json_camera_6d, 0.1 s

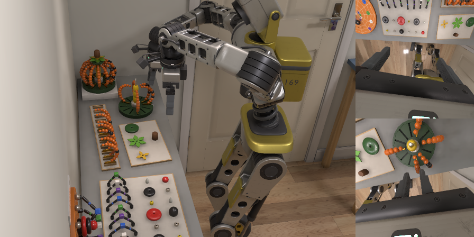R -115 -162 1905, -18 80 57, -19 -60 78, 23. L -24 -58 1336, -5 80 60, -2 -60 80, 110. Base. Camera 1160, 5 -80 -60
{"right": {"position": [-0.115, -0.162, 1.905], "rotation": [-0.963, -0.033, -0.266, -0.195, -0.596, 0.779], "gripper": 0.023}, "left": {"position": [-0.024, -0.058, 1.336], "rotation": [-0.998, -0.027, -0.050, -0.024, -0.598, 0.801], "gripper": 0.110}, "base": [0.000, 0.000, 0.000]}

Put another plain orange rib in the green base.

{"right": {"position": [-0.151, -0.146, 1.871], "rotation": [-0.961, -0.027, -0.276, -0.210, -0.578, 0.788], "gripper": 0.023}, "left": {"position": [-0.025, -0.058, 1.336], "rotation": [-0.998, -0.027, -0.049, -0.024, -0.598, 0.801], "gripper": 0.110}, "base": [0.000, 0.000, 0.000]}
